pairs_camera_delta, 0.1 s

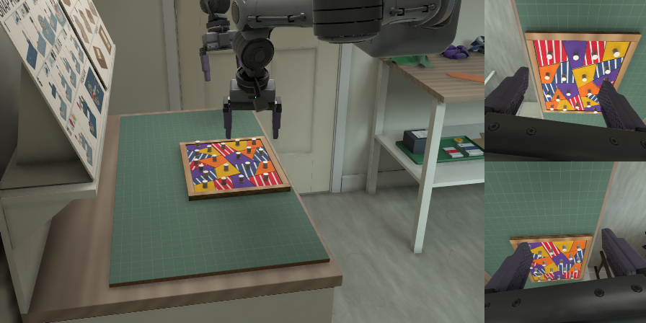R -51 -253 1592, 13 98 13, 94 -16 30, 94. L 22 -68 1221, 0 76 65, -100 0 1, 94. Base. Camera 1499, -1 -90 -44

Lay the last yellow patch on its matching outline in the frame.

R: position x=+0 y=+0 z=+0 rotation rx=+0.1 ry=-0.1 rz=+0.0 | L: position x=+0 y=+0 z=-5 rotation rx=+0.3 ry=-0.4 rz=-0.3 | base forward=+0 left=+0 turn_left=+0.0
